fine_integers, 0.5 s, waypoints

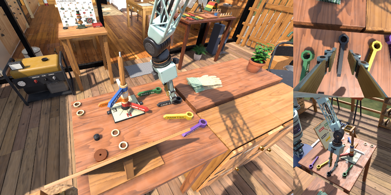R 851 -251 76, -2 -34 -94, -100 6 0, 41. Base. Camera 350 144 617, 66 -32 -68, -41 -91 3
85116,-25076,7565,19635,-20940,3420,4063,0,0,0

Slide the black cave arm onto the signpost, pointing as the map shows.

85016,-26542,3545,19621,-20906,3469,4062,3,9,0
